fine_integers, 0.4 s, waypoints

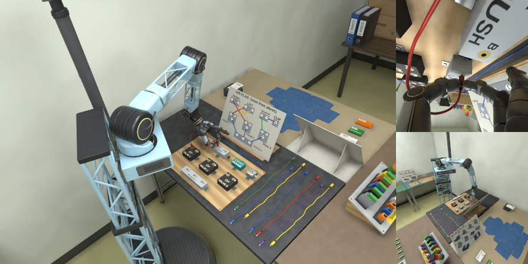R 525 355 72, 40 -54 -74, 77 64 -6, 5, tips 0 -16 159, 30 104 172, 0 12 160, -30 104 172. Camera 100 -960 1393, 17 74 -66, 94 -32 -11
52503,35467,7246,10167,22405,-4607,499,0,-1646,15851,3034,10360,17188,0,1182,16020,-3034,10367,17185

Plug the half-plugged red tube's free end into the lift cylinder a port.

52686,35105,7291,10248,22378,-4372,1422,0,-2058,15807,3034,12494,15662,0,1782,16020,-3034,12484,15706
